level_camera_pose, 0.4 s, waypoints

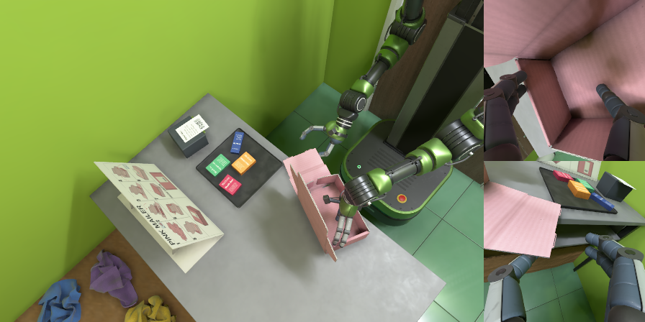R 114 1294 673, -87 42 -25, -43 -40 81, 64, tips 0 -41 146, 12 40 146, -12 40 147. L 185 1252 329, -24 83 -50, 15 54 83, 107, tips 0 60 146, 12 -64 146, -12 -66 146. Base. Camera 1304, -10 90 43, 99 12 0
R528823418413542475457460581064t500500500i500500500m500500500 L546813332476583450515554583107t500500500i500500500m500500500 B500500500

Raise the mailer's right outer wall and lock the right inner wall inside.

R528806413422551462444473579064 L546816331476581447513557581115t500511499m500506502
